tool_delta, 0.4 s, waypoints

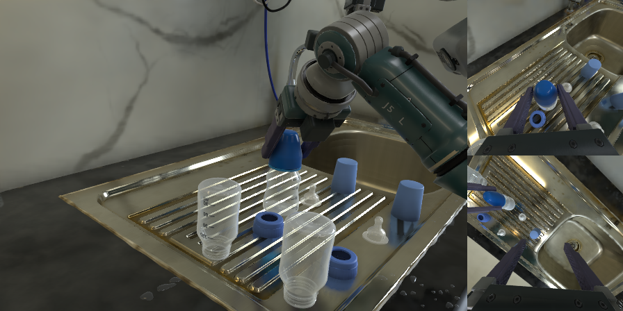R 212 72 755, -10 99 -8, 10 9 99, 80. L 92 189 578, -13 73 67, 98 0 19, 49. Camera 297, 2 33 94, 100 -6 0

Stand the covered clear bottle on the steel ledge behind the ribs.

R500500500 L600426569501501500492
